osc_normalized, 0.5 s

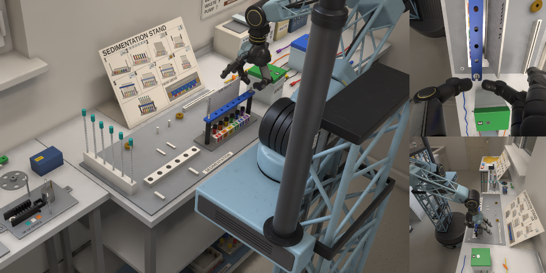R 486 -439 937, 0 0 -100, 100 -6 0, 17, tips 0 -23 158, 30 110 169, 0 18 160, -30 109 169. Camera -419 969 1952, 49 -63 -60, -76 -65 6

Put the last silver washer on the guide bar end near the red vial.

[-0.051, -0.017, 0.265, 0.001, 0.000, 0.406, 0.65, 0.000, 0.008, 0.005, 0.000, 0.047, -0.039, 0.000, 0.008, 0.000, 0.000, 0.047, -0.039]
